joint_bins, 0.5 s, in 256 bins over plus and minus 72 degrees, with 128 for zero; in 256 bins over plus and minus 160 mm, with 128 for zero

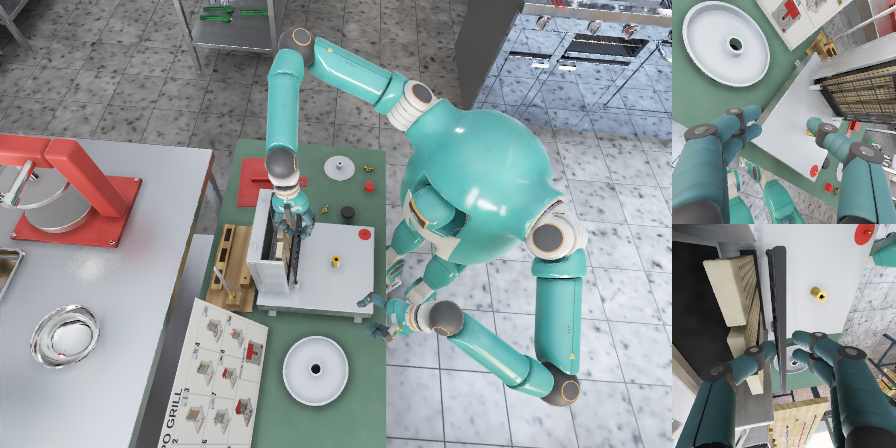R joints 116 78 -105 113 115 -59 -91, 444 -199 270, 5 26 -96, -76 64 14, 17, tips 0 -18 145, 12 17 146, -12 16 146. L joints 47 55 -32 129 -115 71 -20, 429 88 222, 34 -54 -77, -8 -83 55, 50, tips 0 34 146, 12 -33 147, -12 -33 147. Torso joints 468. Base. Camera 690 204 1174, -33 -35 -88, -78 62 5

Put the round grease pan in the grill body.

133 130 133 126 134 119 127 36 128 128 128 128 128 128 128 128 128 128 128 128 128 128 128 128 101 128 128 128 128 128 128 128 128 128 128 128 128 128
